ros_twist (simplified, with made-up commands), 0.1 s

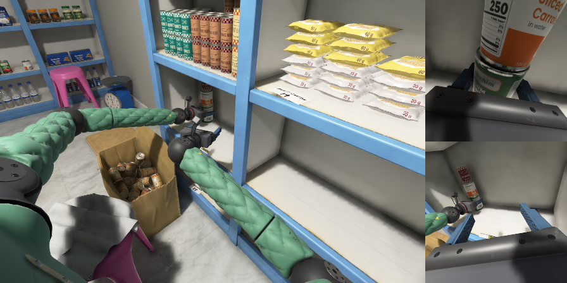R 682 439 622, 87 48 -13, 48 -88 0, 94. L 940 762 493, 99 2 -16, 2 -100 0, 74. Camera 214 -181 1080, 52 65 -56, 78 -63 -1

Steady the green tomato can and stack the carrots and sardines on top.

right_twist: {linear: {x: 0.000, y: 0.000, z: 0.000}, angular: {x: 0.00, y: 0.00, z: 0.00}}
right_gripper: {position: 0.094}
left_twist: {linear: {x: 0.000, y: 0.000, z: 0.000}, angular: {x: 0.00, y: 0.00, z: 0.00}}
left_gripper: {position: 0.063}
